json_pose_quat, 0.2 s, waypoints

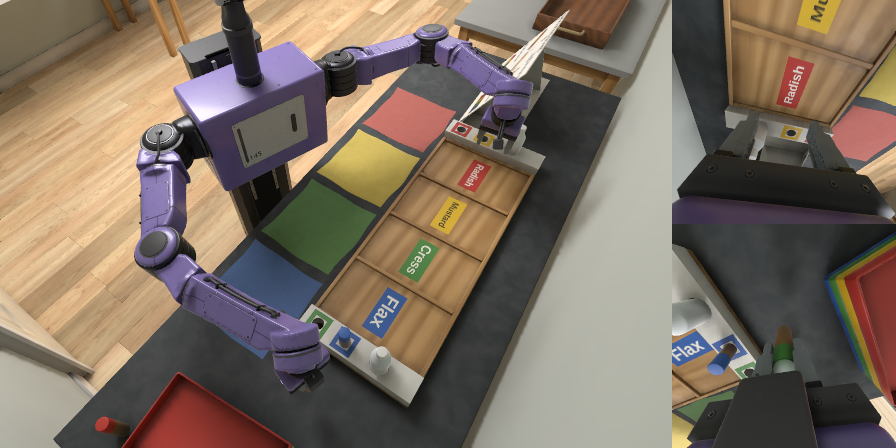R 654 -238 944, 0 -1 -100, 10 -99 1, 27. L 425 530 982, -11 23 -97, -90 -43 0, 68. Base. Camera 864 -283 1800, -47 30 -83, 56 83 -3
{"right": {"position": [0.654, -0.238, 0.944], "rotation": [0.003, 0.999, 0.051, 0.002], "gripper": 0.027}, "left": {"position": [0.425, 0.530, 0.982], "rotation": [0.070, -0.837, 0.531, 0.111], "gripper": 0.068}, "base": [0.000, 0.000, 0.000]}

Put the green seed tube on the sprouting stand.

{"right": {"position": [0.630, -0.219, 0.964], "rotation": [0.003, 0.999, 0.051, 0.001], "gripper": 0.000}}
